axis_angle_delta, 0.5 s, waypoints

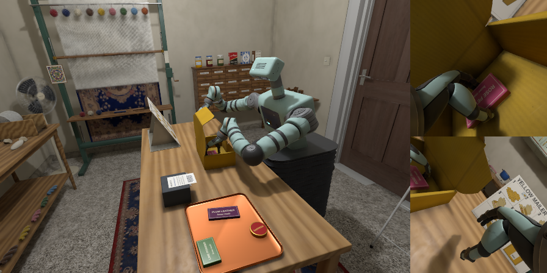R 485 -274 136, 0 1 -100, 98 21 1, 67, tips 12 0 104, 18 79 105, 4 80 105. L 507 -11 16, 3 0 -100, -100 4 -3, 53, tips 13 -6 104, 18 -71 105, 4 -72 105. Base. Camera 788 1000 576, -22 -90 -39, -96 26 -6

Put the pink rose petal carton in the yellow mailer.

right position: 0.0 0.0 0.0; rotation: -0.95 0.30 0.05 0.1; gripper: 6.8; thumb: 0.0 0.0 0.0; index: 0.0 0.0 0.0; middle: 0.0 0.0 0.0
left position: 0.0 0.0 0.0; rotation: 0.17 -0.97 -0.16 0.1; gripper: 6.1; thumb: 0.0 0.6 0.0; index: 0.0 -0.6 0.0; middle: 0.0 -0.5 0.0
base: 0.0 0.0 0.0
